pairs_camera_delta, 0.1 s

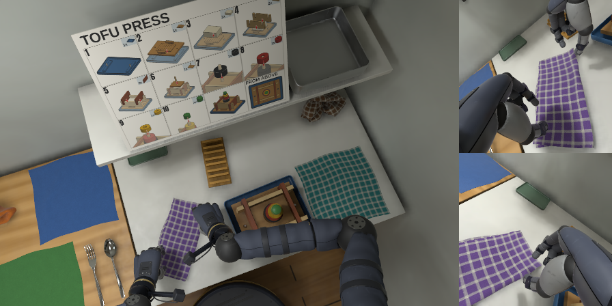R -92 212 1088, -18 31 94, -43 -88 21, 17, tips 15 24 124, 15 69 125, 6 43 74, -10 40 66, -21 39 60. L -198 323 1054, 12 25 96, 13 96 -26, 17, tips 15 -25 124, 15 -69 126, 6 -44 74, -10 -40 66, -21 -39 60. Base. Camera 1180, 1 -30 -96

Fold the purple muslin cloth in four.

R: position x=-5 y=+14 z=-2 rotation rx=-1.1 ry=+0.1 rz=+7.0 grip=+1 thumb thumb_x=+0 thumb_y=+0 thumb_z=+0 index index_x=+0 index_y=+0 index_z=+0 middle middle_x=+0 middle_y=+0 middle_z=+0 ring ring_x=+0 ring_y=+0 ring_z=+0 little little_x=+0 little_y=+0 little_z=+0 | L: position x=-10 y=-14 z=+3 rotation rx=+0.4 ry=+4.4 rz=+7.2 thumb thumb_x=+0 thumb_y=+0 thumb_z=+0 index index_x=+0 index_y=+0 index_z=-1 middle middle_x=+0 middle_y=+0 middle_z=+0 ring ring_x=+0 ring_y=+0 ring_z=+0 little little_x=+0 little_y=+0 little_z=+0 | base forward=+0 left=+0 turn_left=+0.0
